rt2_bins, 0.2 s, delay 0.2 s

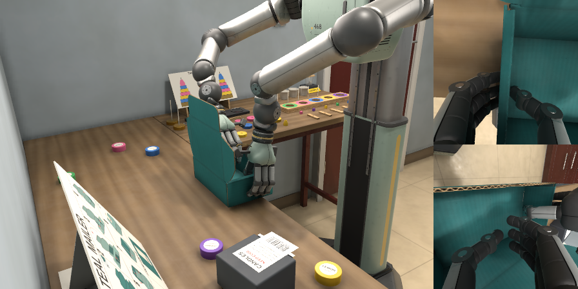R 519 2 80, 6 61 -79, -6 79 61, 6, tips 0 -13 145, 23 11 147, 0 11 147, -23 11 147. L 513 127 32, 22 5 -97, -2 -100 -5, 8, tips 0 13 143, 23 -13 144, 0 -12 145, -23 -12 145. Base. Camera 1042 947 566, -42 -83 -37, -88 47 -5

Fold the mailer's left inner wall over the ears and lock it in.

0 128 128 128 128 128 128 243 128 128 128 128 128 128 128 128 128 128 128 128 128 128 129 128 128 128 255 128 128 128 128 128 128 128 128 128 128 128 128 128 128 128
